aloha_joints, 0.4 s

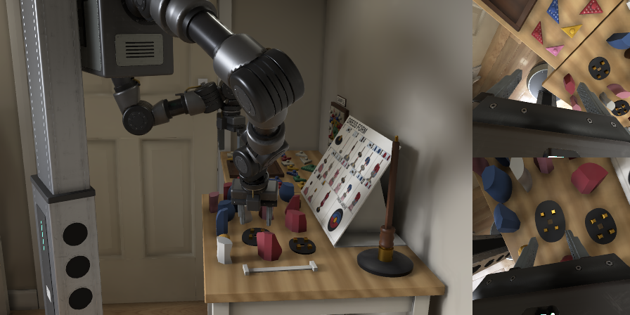R joints 7 69 -66 119 -17 -30 47, 280 -325 70, 28 33 -90, 77 -64 0, 56. L joints 14 -5 -28 99 6 -114 23, 451 74 141, 0 0 -100, 0 -100 0, 110. Torso joints 886. Base. Camera -397 -1294 556, 52 81 -26, 84 -53 1
[0.249, -0.087, -0.493, 1.724, 0.108, -1.986, 0.399, 1.00, 0.126, 1.199, -1.152, 2.076, -0.299, -0.519, 0.829, 0.51, 0.886, 0.000, 0.000, 0.000]

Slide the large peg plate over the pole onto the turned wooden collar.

[0.250, -0.088, -0.493, 1.723, 0.108, -1.985, 0.399, 1.00, 0.129, 1.136, -1.155, 2.002, -0.295, -0.511, 0.799, 0.51, 0.886, 0.000, 0.000, 0.000]
